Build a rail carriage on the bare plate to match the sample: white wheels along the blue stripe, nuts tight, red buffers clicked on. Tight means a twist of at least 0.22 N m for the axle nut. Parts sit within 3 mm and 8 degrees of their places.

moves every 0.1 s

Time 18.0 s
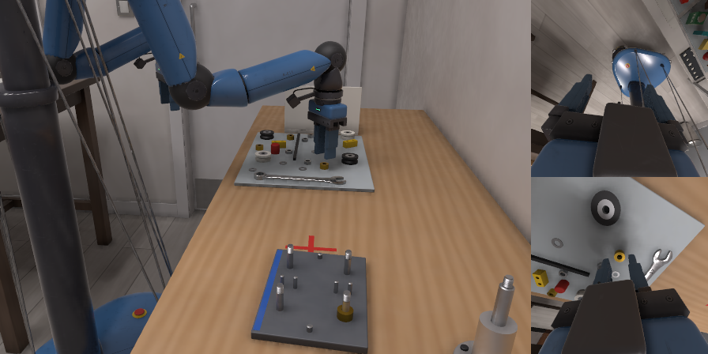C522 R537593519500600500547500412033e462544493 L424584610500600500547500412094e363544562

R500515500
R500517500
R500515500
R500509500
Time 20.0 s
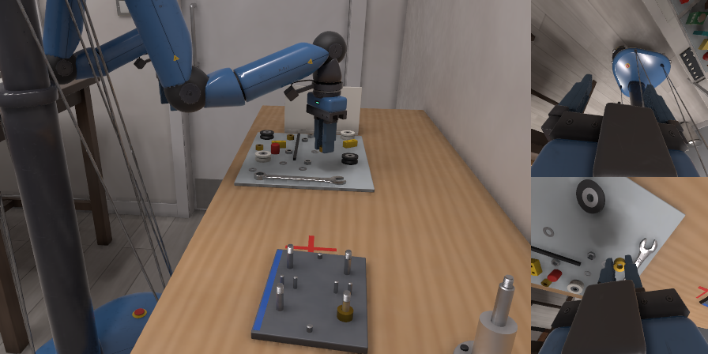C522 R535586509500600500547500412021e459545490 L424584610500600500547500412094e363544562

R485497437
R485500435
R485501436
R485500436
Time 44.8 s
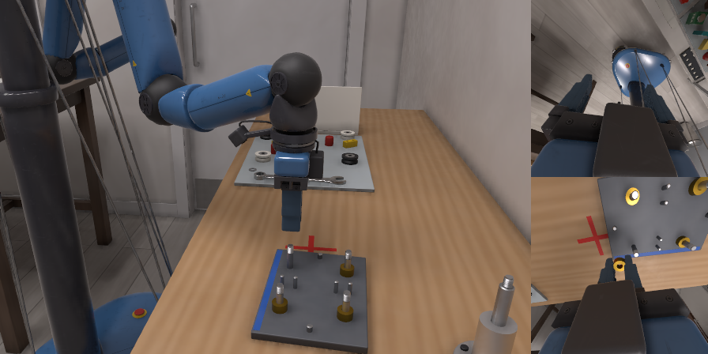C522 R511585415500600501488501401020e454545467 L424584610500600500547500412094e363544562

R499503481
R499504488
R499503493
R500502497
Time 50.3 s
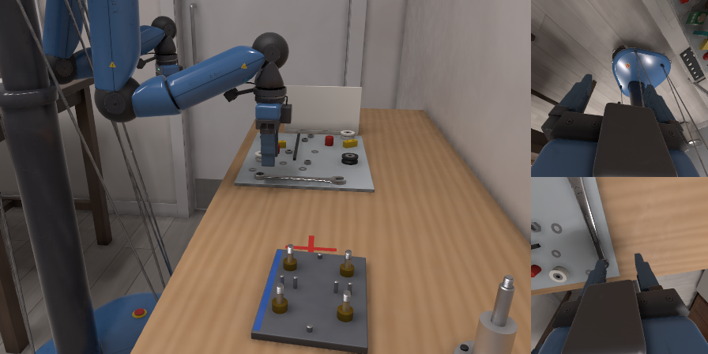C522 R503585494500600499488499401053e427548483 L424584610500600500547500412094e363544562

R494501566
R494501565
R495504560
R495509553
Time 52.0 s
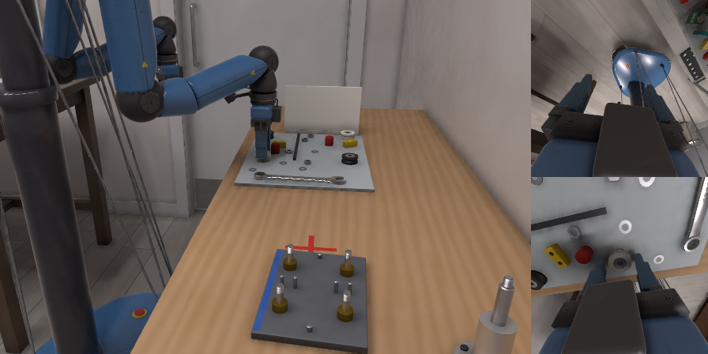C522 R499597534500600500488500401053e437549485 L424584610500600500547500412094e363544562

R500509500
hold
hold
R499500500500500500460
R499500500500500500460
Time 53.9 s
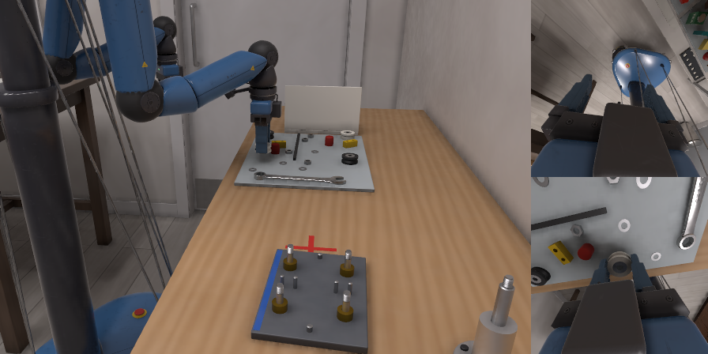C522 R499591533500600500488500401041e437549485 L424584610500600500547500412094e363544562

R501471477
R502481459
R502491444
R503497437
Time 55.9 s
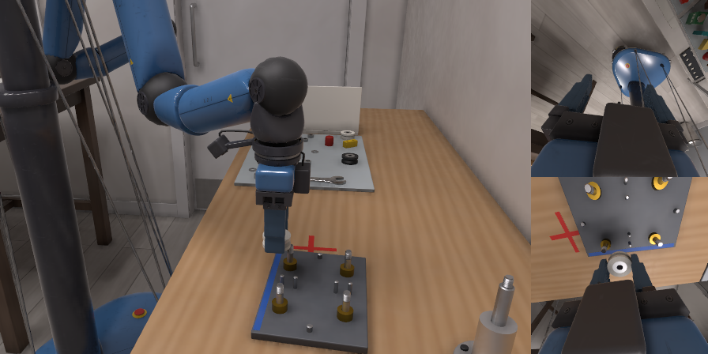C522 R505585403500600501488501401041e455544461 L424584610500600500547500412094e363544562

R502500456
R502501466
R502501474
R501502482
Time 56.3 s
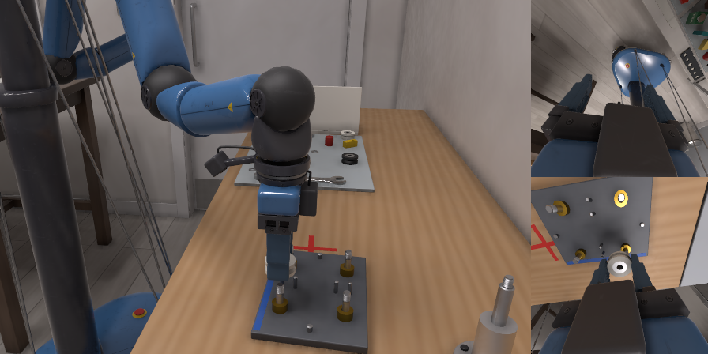C522 R506585386500600500488500401041e460539450 L424584610500600500547500412094e363544562

R500503488
R500503494
R501502497
hold
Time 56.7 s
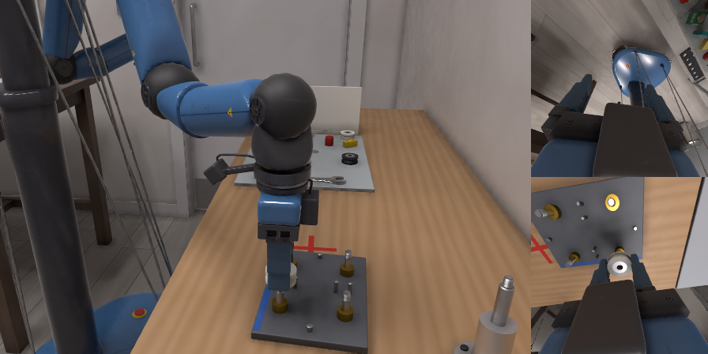C522 R506587383500600500488500401041e461537448 L424584610500600500547500412094e363544562

R500500500
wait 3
R499502501
R499503501
R499503500
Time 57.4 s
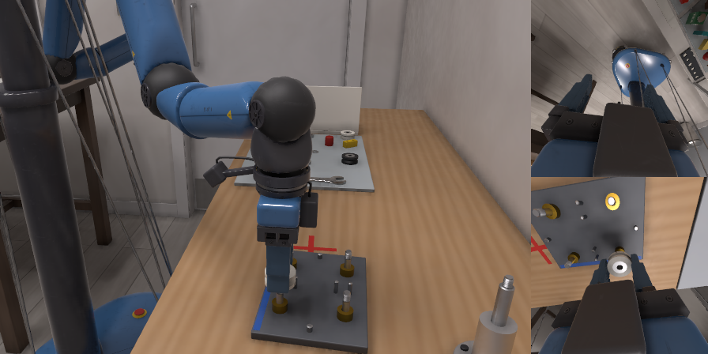C522 R506588383500600500488500401041e460538448 L424584610500600500547500412094e363544562

R500503500
R500503500
R500502500
R500502500
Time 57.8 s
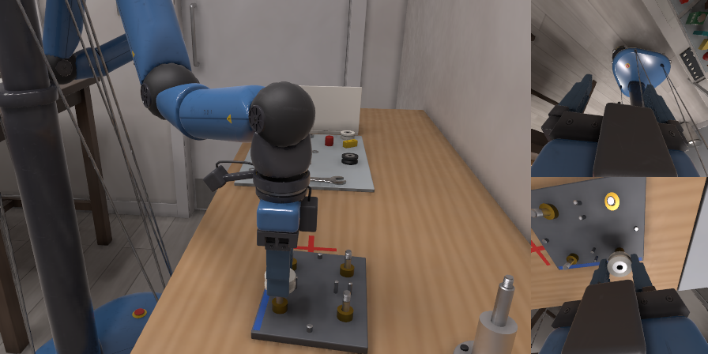C522 R506589383500600500488500401041e460538448 L424584610500600500547500412094e363544562

R500502500
R500501500
hold
hold
R500506500
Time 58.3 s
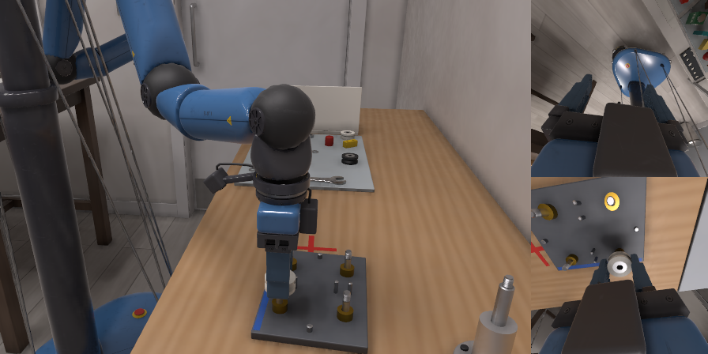C522 R506590383500600500488500401041e460538448 L424584610500600500547500412094e363544562

R500511500
R500513500
R500512500
R500507500
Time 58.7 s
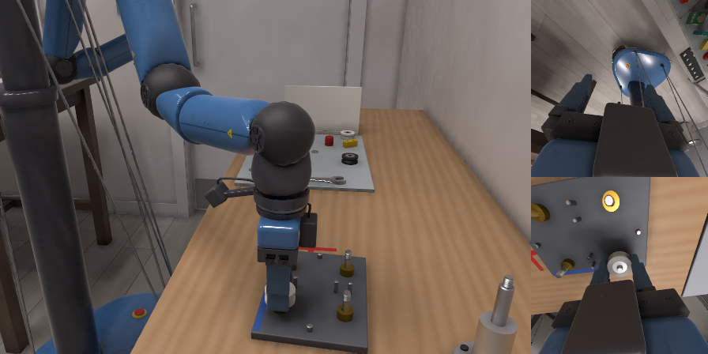C522 R506595383500600500488500401041e460538448 L424584610500600500547500412094e363544562

hold
hold
R500500500500500500512
hold
hold
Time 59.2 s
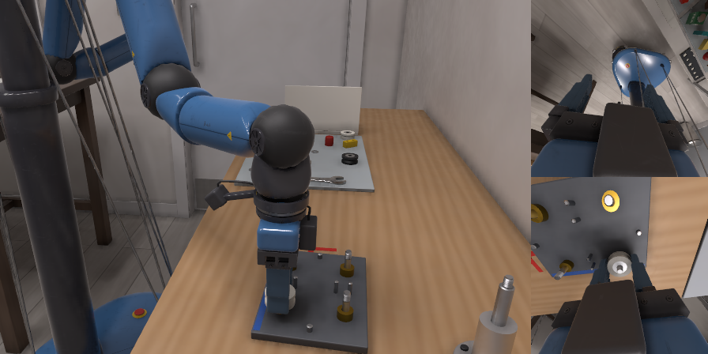C522 R506596383500600500488500401042e460538449 L424584610500600500547500412094e363544562

hold
hold
hold
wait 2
R500486500500496500500
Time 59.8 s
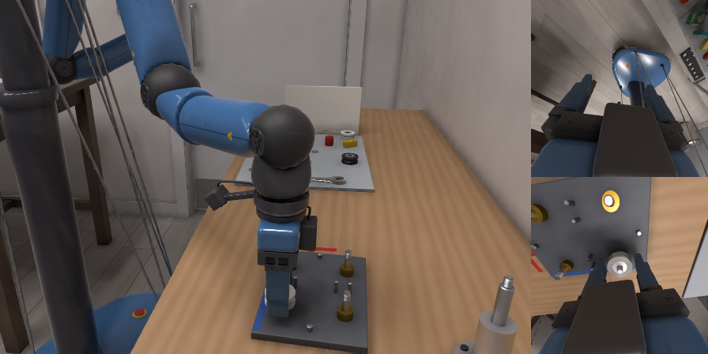C522 R506595383500600500489500401053e460538449 L424584610500600500547500412094e363544562

R501473503500492500500
R505475515500490500500
R511484531500489500500
R517492546500488500500
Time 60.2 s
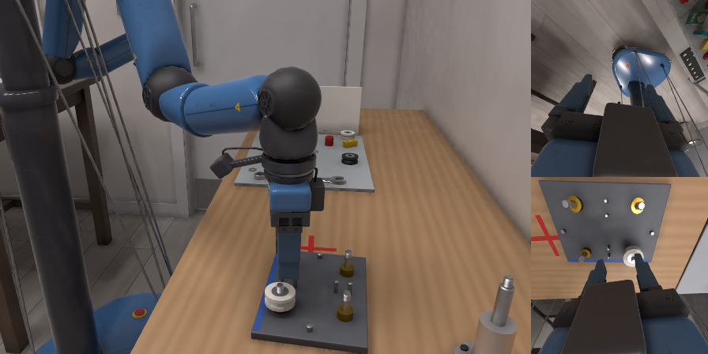C522 R509586390500600500502500400053e460540453 L424584610500600500547500412094e363544562

R522497556500487500500
R524499560501486500500
R524500561501485500500
R524501560500484500500
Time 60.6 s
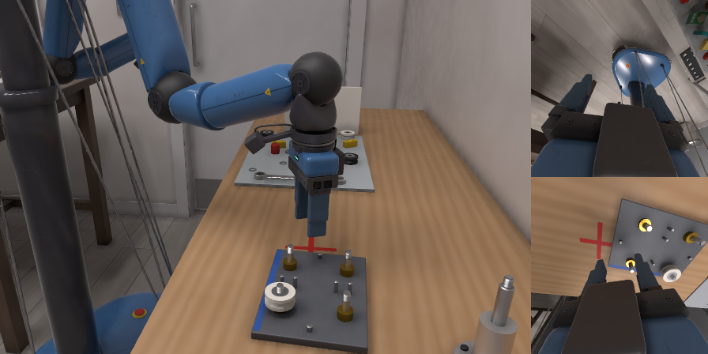C522 R520585419500600499527499404053e458544465 L424584610500600500547500412094e363544562

R523501561501483500500
R523500561501483500500
R524500561501483500500
R525500561501482500500
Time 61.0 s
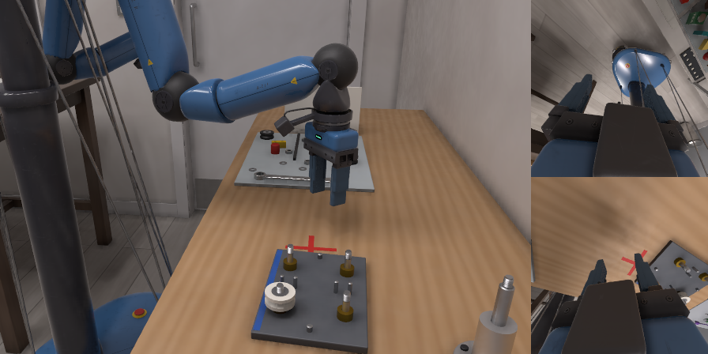C522 R530585447500600500552500414053e458545474 L424584610500600500547500412094e363544562

R525500561501482500500
R524500561501483500500
R524500561501483500500
R524500561501483499500
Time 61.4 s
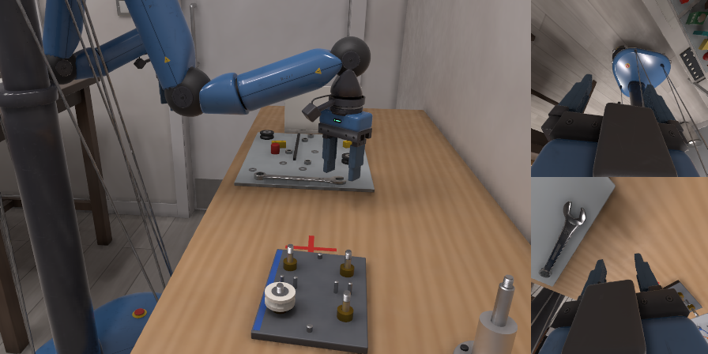C522 R539585470499600500570500429053e463545480 L424584610500600500547500412094e363544562

R525500561501483499500
R525500561500484500500
R525500561500484500500
R525500562501485500500
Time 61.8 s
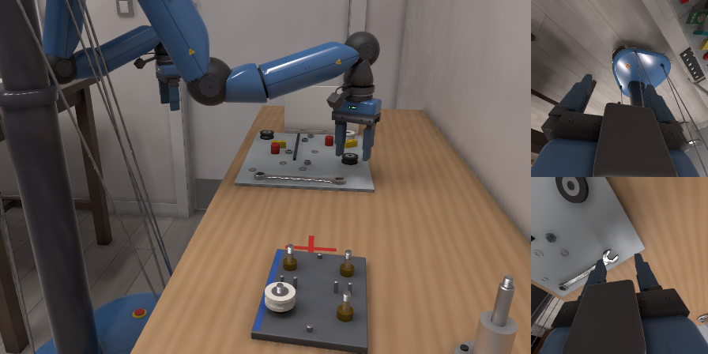C522 R551585501500600499587500452053e472541488 L424584610500600500547500412094e363544562

R524500561501486500500
R523499557501488499500
R520499551501489499500
R515499539501490500500
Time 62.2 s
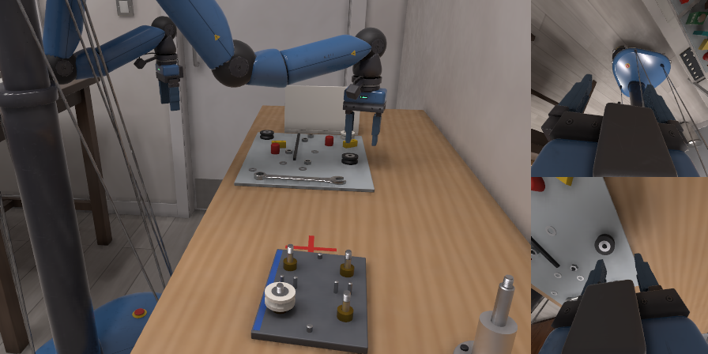C522 R560585525500600500595500469053e484533499 L424584610500600500547500412094e363544562

R511499526501491500500
R507500516
R504500508
R502499503
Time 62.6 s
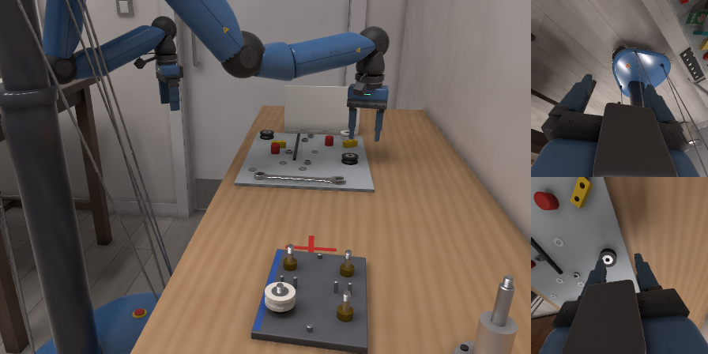C522 R563585531500600500597500474053e488529503 L424584610500600500547500412094e363544562

hold
R500500500
hold
B501501501
B505508509
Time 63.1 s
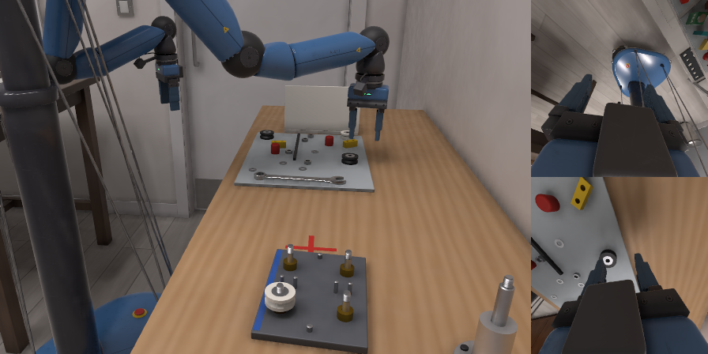C522 R563585532500600500597500474053e488529504 L424584610500600500547500412094e363544562

B513521522
B520533532
B523538537
B522535535
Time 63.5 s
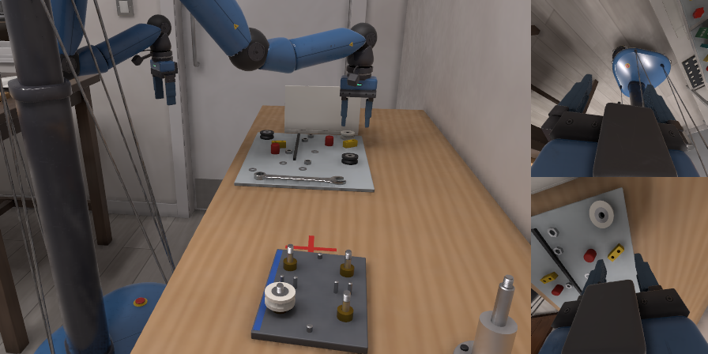C522 R562585567500600500599500485053e490529527 L415584630500600500556500417094e360544574

B516525526
B506511511
hold
hold
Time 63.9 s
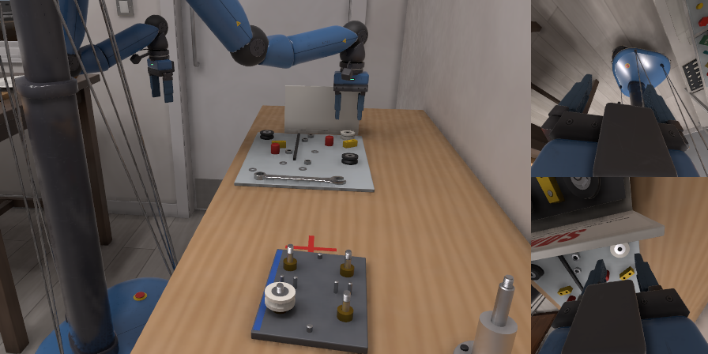C522 R560585577500600500599500488053e490529540 L412584636500600500559500419094e358544581

hold
hold
hold
hold
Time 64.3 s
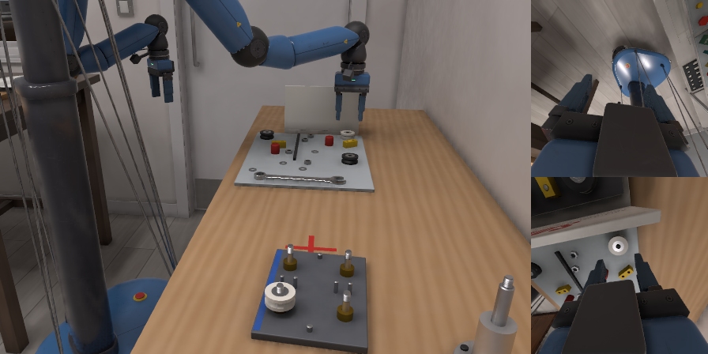C522 R561585578500600500599500488053e490529539 L412584636500600500559500419094e358544580

hold
hold
hold
R501502502 B500500500
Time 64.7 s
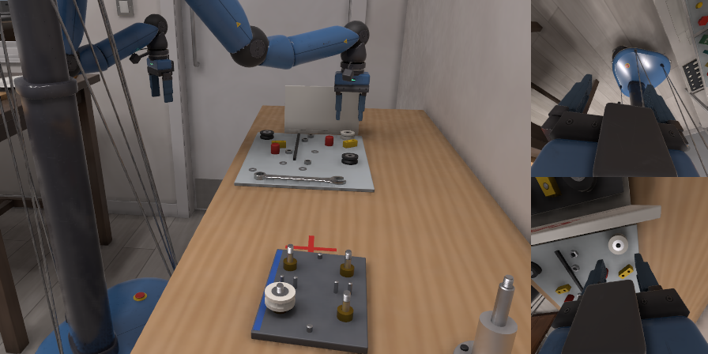C522 R561585576500600501599500488053e490529539 L412584635500600500559500419094e358544580

R501506509
R501514510
R501521506
R500523501
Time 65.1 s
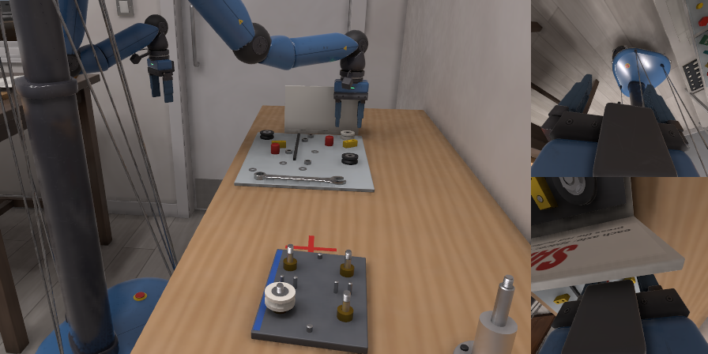C522 R561593580500600500599500488053e491528541 L412584637500600500559500419094e358544580

R500522498
R500517498
R500511500
R500505501
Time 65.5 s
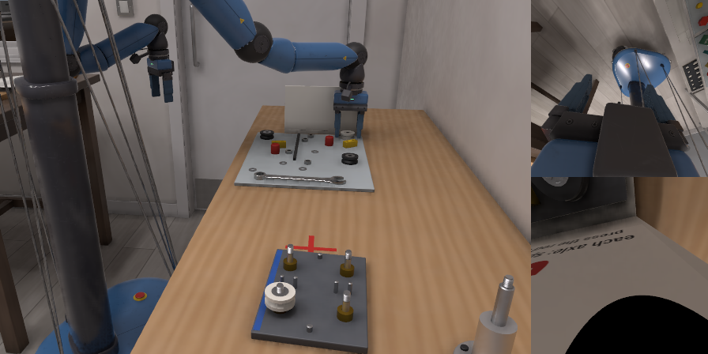C522 R561599580500600500599501488053e492527541 L412584636500600500559500419094e358544580

hold
hold
R500500499500500500460
R500500499500500500460
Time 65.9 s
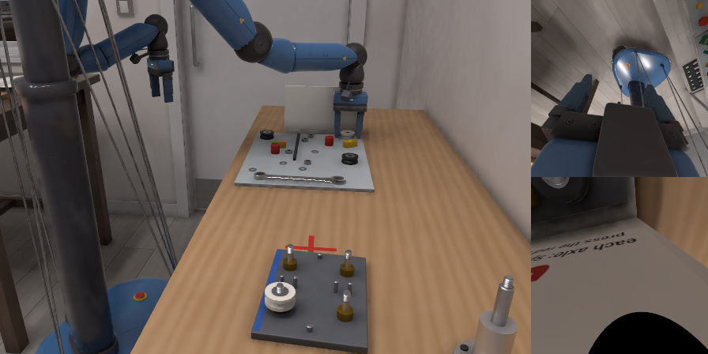C522 R561600580500600500599500488053e492527541 L412584636500600500559500419094e358544580

R500499500500500500460
hold
R500500501500500500460
R500500500500500500490
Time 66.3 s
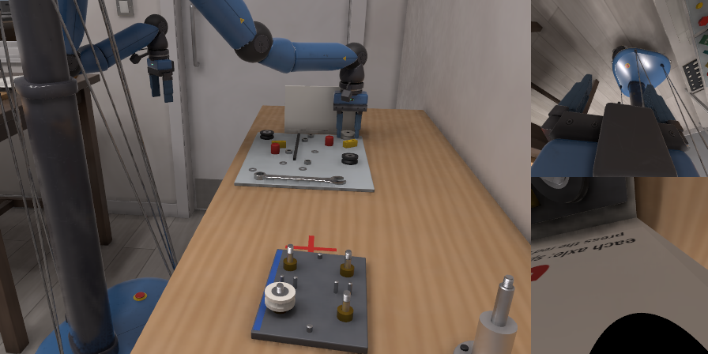C522 R561599580500600500599500488041e492527542 L412584636500600500559500419094e358544580

R500500500500500500490
R500500499500500500490
hold
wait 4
R500486500500501500500
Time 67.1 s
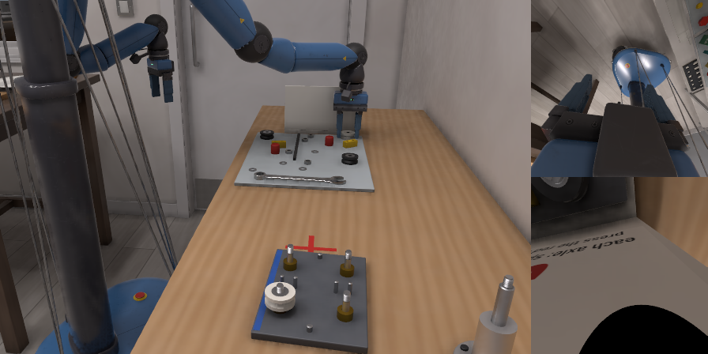C522 R561599580500600500599500488041e492527541 L412584636500600500559500419094e358544580

R499472499500503500500
R496468490500504500500
R493471477500504500500
R488481461500504500500
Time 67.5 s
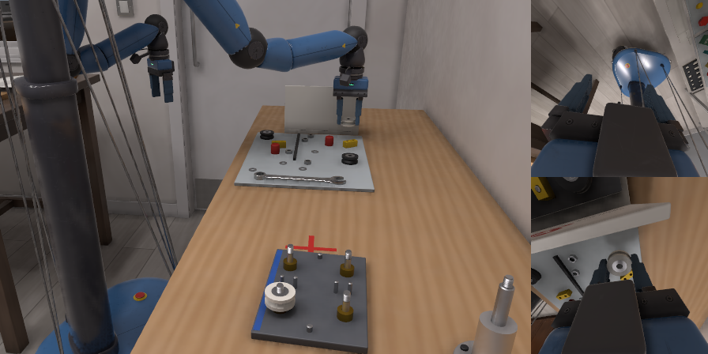C522 R560587575500600501598500483041e488531538 L412584636500600500559500419094e358544580

R484491446500505501500
R482497439500505501500
R481500438499505500500
R481501438499506500500
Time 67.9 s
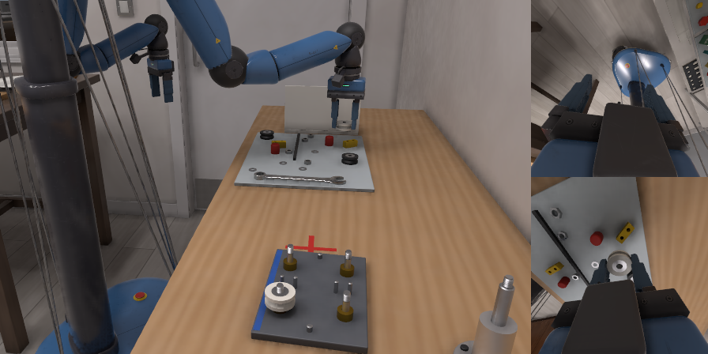C522 R552584550501600501597500475041e477540525 L412584636500600500559500419094e358544580

R481501438499506501500
R481501437499506501500
R481500437500507500500
R481500438500507500500
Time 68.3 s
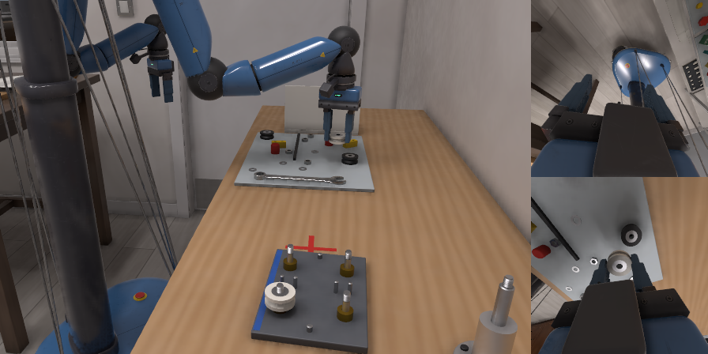C522 R544584522500600501594500466041e466545515 L412584636500600500559500419094e358544580

R481501438499507501500
R481501437499507501500
R481501437499507500500
R481500438499507500500
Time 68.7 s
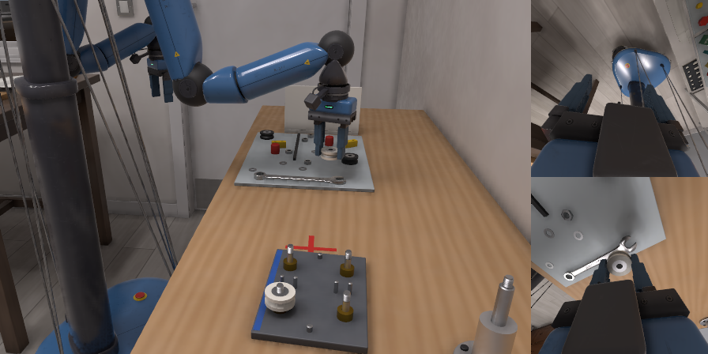C522 R536585495500600501590500456041e460547509 L412584636500600500559500419094e358544580

R481500438499507500500
R482500437499506500500
R482501437499506501500
R481501437499507501500
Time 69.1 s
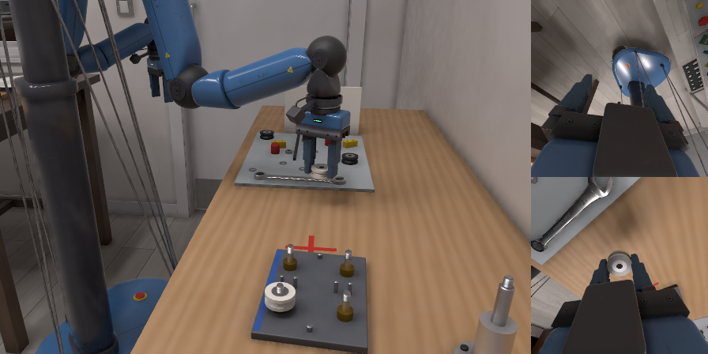C522 R529585471500600501586500448041e460546503 L412584636500600500559500419094e358544580

R481500437499507500500
R481500437499506500500
R481500437499506500500
R482500438499506500500
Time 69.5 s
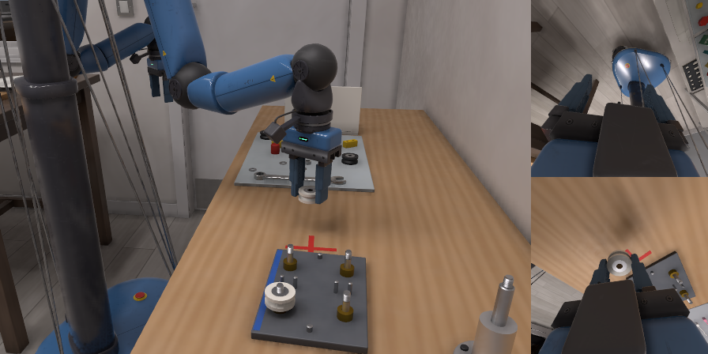C522 R520585440500600501579500439041e463544492 L412584636500600500559500419094e358544580

R482500441499506501500
R484500449499505501500
R487500457499505500500
R490501466499505500500
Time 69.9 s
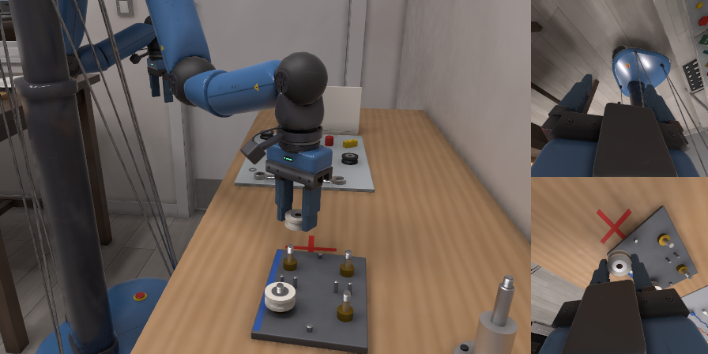C522 R514585419500600501575501433041e466539480 L412584636500600500559500419094e358544580

R492501475500504500500
R495502483500504500500
R497503489499503500500
R498503494
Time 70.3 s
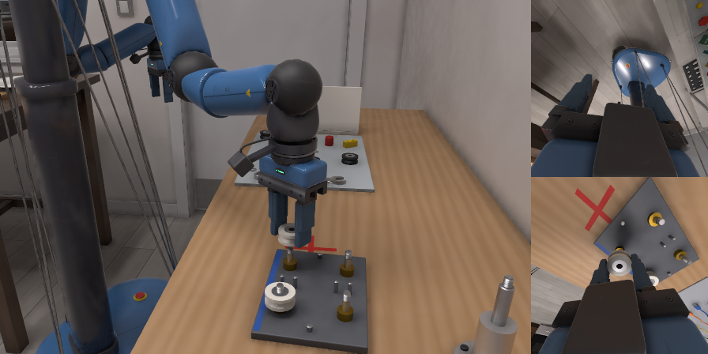C522 R511586408500600500570500428041e466536474 L412584636500600500559500419094e358544580

R499503497500501500500
hold
hold
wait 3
R500500501
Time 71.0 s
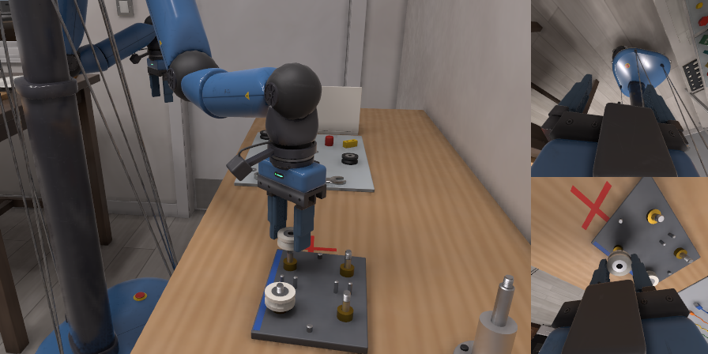C522 R510587408500600500569500428041e466536474 L412584636500600500559500419094e358544580

R499500502
R499500502
R500501501
R500501500
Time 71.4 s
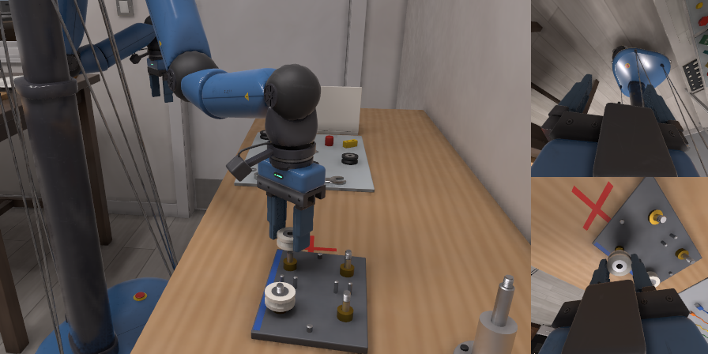C522 R510588408500600501569500428041e466536474 L412584636500600500559500419094e358544580

R500502500
R500503500
R500503500
R500503500
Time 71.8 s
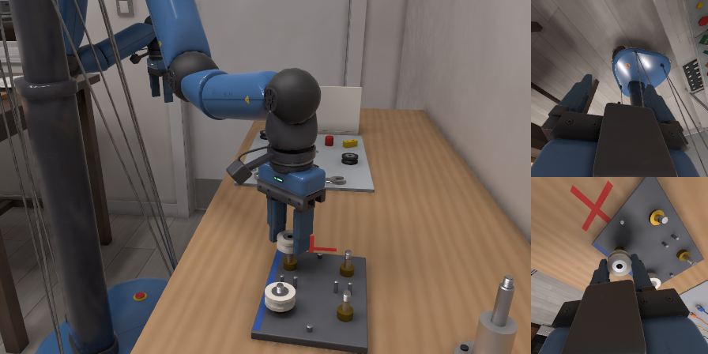C522 R510589408500600501569501428041e466536474 L412584636500600500559500419094e358544580

R500502500
R500501500
hold
hold
R500505500
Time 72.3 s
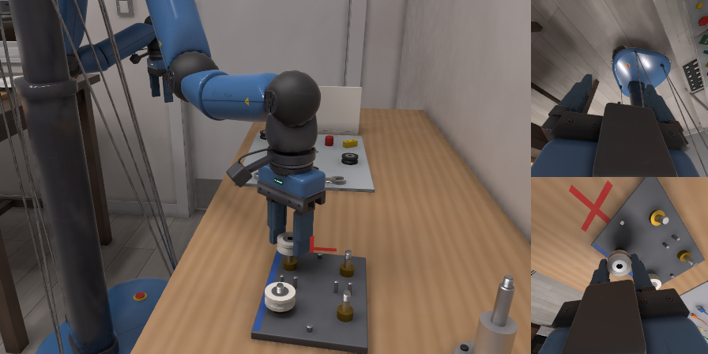C522 R510590408500600500569500428041e466536474 L412584636500600500559500419094e358544580

R500511501
R500513501
R500512500
hold
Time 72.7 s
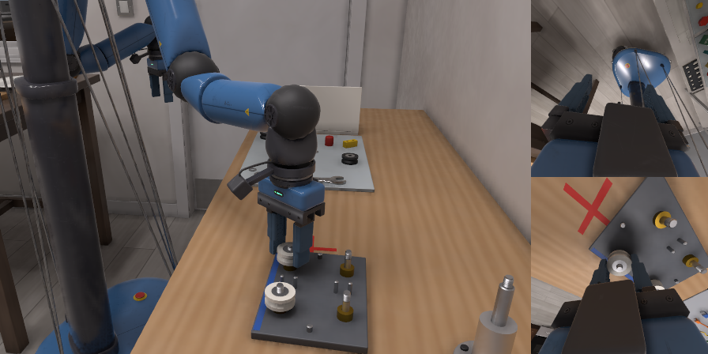C522 R510595408500600501569501428041e466536475 L412584636500600500559500419094e358544580

R500501500
hold
hold
R500500500500500500512
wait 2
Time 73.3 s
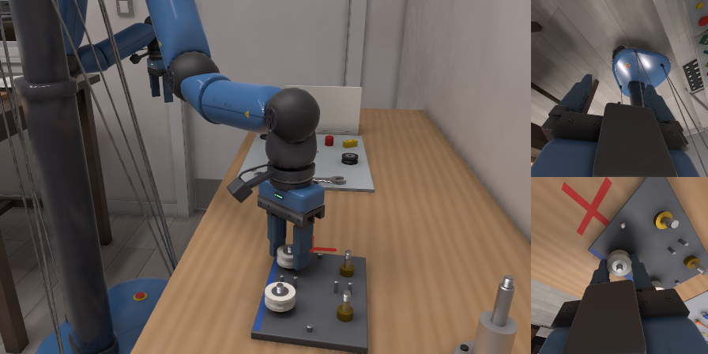C522 R510596408500600500569500428044e466536475 L412584636500600500559500419094e358544580

hold
hold
hold
R500485500
R500472502
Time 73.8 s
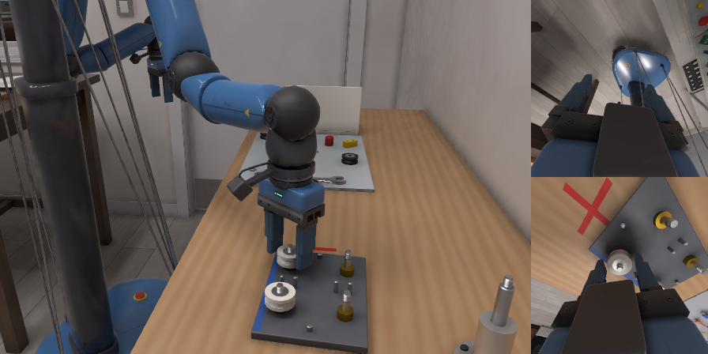C522 R510593408500600500569500428053e466536475 L412584636500600500559500419094e358544580

R505475515
R512484532
R518492548
R522497558
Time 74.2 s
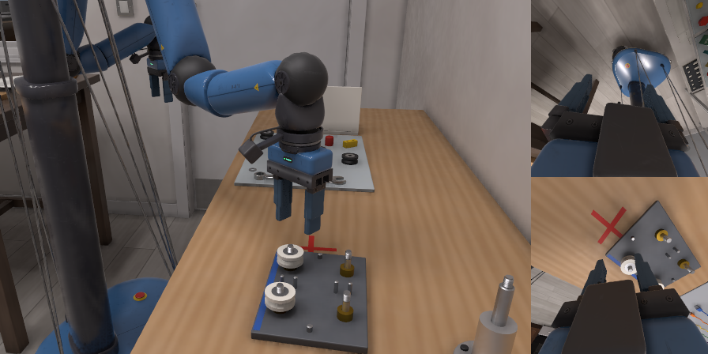C522 R515585421500600500569500428053e465540482 L412584636500600500559500419094e358544580

R523500562
R523500563
R523500563
R523500563
